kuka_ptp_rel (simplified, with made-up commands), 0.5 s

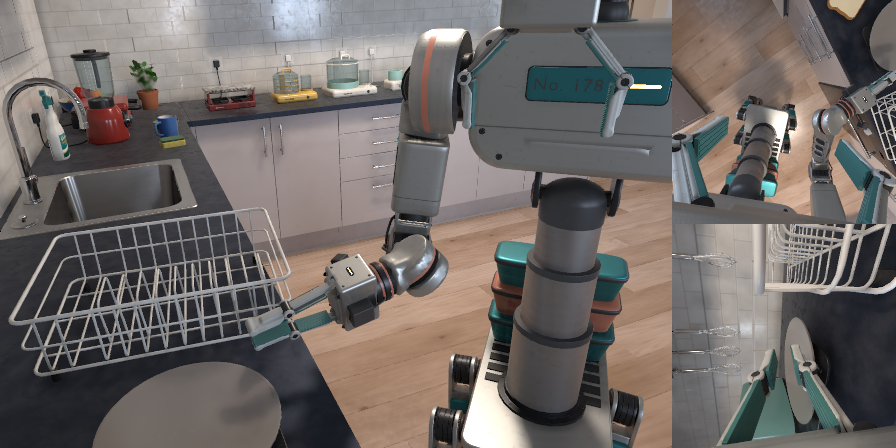R joints 0 6 -15 120 -35 -86 156, 559 -403 90, 70 -69 -19, -31 -6 -95, 22. L joints 130 -1 -94 80 -88 114 -137, 413 -72 375, 0 0 -100, 0 -100 0, 144. Torso joints 365. Camera 1061 -44 532, -83 -38 -41, -40 91 -4

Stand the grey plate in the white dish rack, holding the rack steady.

R: PTP_REL {A1 -0.31, A2 -1.21, A3 0.05, A4 -0.73, A5 -0.58, A6 -0.59, A7 0.90}
L: PTP_REL {A1 -0.03, A2 0.08, A3 0.02, A4 0.13, A5 -0.01, A6 -0.06, A7 0.08}
